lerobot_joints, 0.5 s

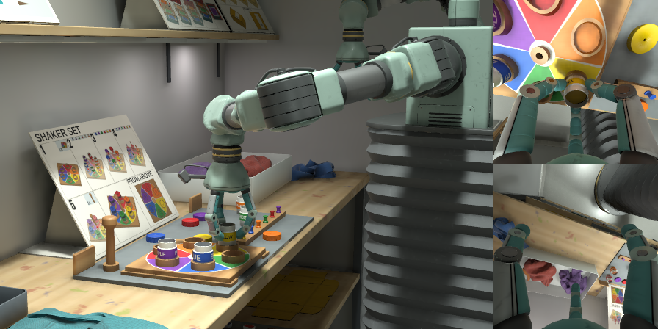R joints -27 133 28 114 -81 84 105, 408 -325 306, 0 0 -100, 0 100 0, 142, tips 0 -82 147, 71 41 147, -71 41 147. L joints 68 73 -82 115 -131 96 -24, 392 394 63, 0 0 -100, 80 -61 0, 32, tips 0 24 146, 20 -12 146, -21 -12 145. Torso joints 398. Base. Camera -368 1642 447, 49 -86 -16, -87 -50 0
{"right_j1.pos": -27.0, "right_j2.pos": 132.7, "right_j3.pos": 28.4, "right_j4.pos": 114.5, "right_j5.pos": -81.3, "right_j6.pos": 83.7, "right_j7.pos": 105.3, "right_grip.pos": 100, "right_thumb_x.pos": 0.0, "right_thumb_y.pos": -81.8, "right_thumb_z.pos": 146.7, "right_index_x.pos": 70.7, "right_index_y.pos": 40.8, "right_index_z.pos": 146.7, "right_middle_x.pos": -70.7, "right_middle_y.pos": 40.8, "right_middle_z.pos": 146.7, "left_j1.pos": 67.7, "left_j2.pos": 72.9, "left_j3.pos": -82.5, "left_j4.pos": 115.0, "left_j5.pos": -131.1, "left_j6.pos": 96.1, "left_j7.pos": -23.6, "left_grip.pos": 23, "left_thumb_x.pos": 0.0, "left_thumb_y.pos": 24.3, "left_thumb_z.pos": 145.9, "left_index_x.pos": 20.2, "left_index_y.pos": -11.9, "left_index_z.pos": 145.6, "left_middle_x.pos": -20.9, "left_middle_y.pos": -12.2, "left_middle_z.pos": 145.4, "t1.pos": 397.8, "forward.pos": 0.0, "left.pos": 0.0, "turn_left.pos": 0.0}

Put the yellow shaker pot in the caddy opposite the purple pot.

{"right_j1.pos": -27.1, "right_j2.pos": 132.7, "right_j3.pos": 28.5, "right_j4.pos": 114.4, "right_j5.pos": -81.2, "right_j6.pos": 83.7, "right_j7.pos": 105.3, "right_grip.pos": 100, "right_thumb_x.pos": 0.0, "right_thumb_y.pos": -81.8, "right_thumb_z.pos": 146.7, "right_index_x.pos": 70.7, "right_index_y.pos": 40.8, "right_index_z.pos": 146.8, "right_middle_x.pos": -70.7, "right_middle_y.pos": 40.8, "right_middle_z.pos": 146.8, "left_j1.pos": 66.2, "left_j2.pos": 72.3, "left_j3.pos": -82.7, "left_j4.pos": 114.1, "left_j5.pos": -131.5, "left_j6.pos": 94.2, "left_j7.pos": -22.9, "left_grip.pos": 12, "left_thumb_x.pos": 0.0, "left_thumb_y.pos": 10.5, "left_thumb_z.pos": 140.0, "left_index_x.pos": 4.1, "left_index_y.pos": -1.0, "left_index_z.pos": 137.6, "left_middle_x.pos": -3.8, "left_middle_y.pos": -2.2, "left_middle_z.pos": 137.4, "t1.pos": 397.8, "forward.pos": -0.1, "left.pos": 0.0, "turn_left.pos": 0.0}
